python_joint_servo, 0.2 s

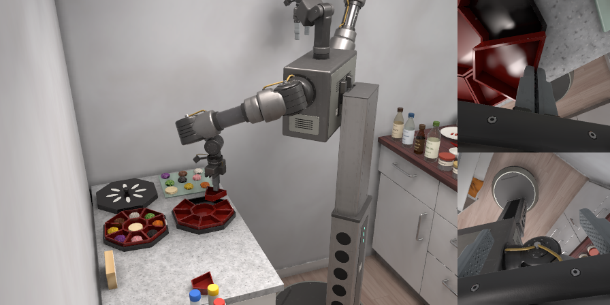R joints 8 144 55 128 -75 77 167, 230 -273 1538, 1 0 -100, 0 -100 0, 110. L joints 71 24 -104 99 -71 -21 -15, 442 170 937, 0 0 -100, 2 -100 0, 2. Torso joints 939. Base. Camera -502 1705 1936, 45 -79 -42, -88 -48 -3
right.servo_j([0.145, 2.519, 0.962, 2.234, -1.313, 1.345, 2.909])
right.gripper.move(0.110)
left.servo_j([1.232, 0.422, -1.807, 1.729, -1.244, -0.361, -0.263])
left.gripper.move(0.002)
torso.move(0.939)
base.move(0.000, 0.000, 0.000)

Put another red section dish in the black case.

left.servo_j([1.225, 0.420, -1.809, 1.721, -1.237, -0.366, -0.271])
left.gripper.move(0.000)
